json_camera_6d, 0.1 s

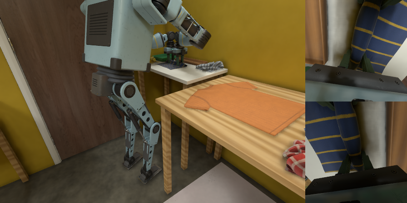R 220 -306 1286, 6 89 45, 85 -28 45, 32. L 158 -350 1384, 6 90 44, -85 28 -44, 32. Base. Camera 1127, -6 -89 -44
{"right": {"position": [0.220, -0.306, 1.286], "rotation": [-0.525, -0.354, 0.774, 0.849, -0.277, 0.449], "gripper": 0.032}, "left": {"position": [0.158, -0.350, 1.384], "rotation": [0.520, 0.350, -0.779, -0.852, 0.276, -0.445], "gripper": 0.032}, "base": [0.000, 0.000, 0.000]}

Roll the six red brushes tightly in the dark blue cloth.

{"right": {"position": [0.222, -0.307, 1.288], "rotation": [-0.526, -0.355, 0.773, 0.849, -0.278, 0.450], "gripper": 0.031}, "left": {"position": [0.160, -0.350, 1.385], "rotation": [0.520, 0.350, -0.779, -0.852, 0.277, -0.445], "gripper": 0.030}, "base": [0.000, 0.000, 0.000]}
